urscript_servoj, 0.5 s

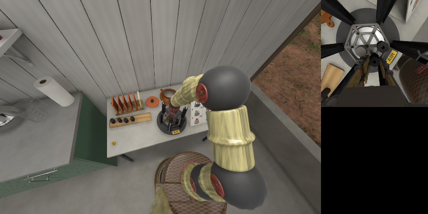R joints -16 3 41 110 0 26 59, 433 114 102, 0 0 -100, -69 -73 0, 31. Torso joints 186. Base. Camera 46 195 924, 54 1 -84, 3 -100 0
servoj([-0.2736, 0.0451, 0.7169, 1.9231, 0.0028, 0.4503, 1.0306])
rq_move(195)
set_torso([0.186])
set_base([0.000, 0.000, 0.0000])

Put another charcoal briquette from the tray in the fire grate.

servoj([-0.2737, 0.0467, 0.7173, 1.9222, 0.0012, 0.4504, 1.0234])
rq_move(173)
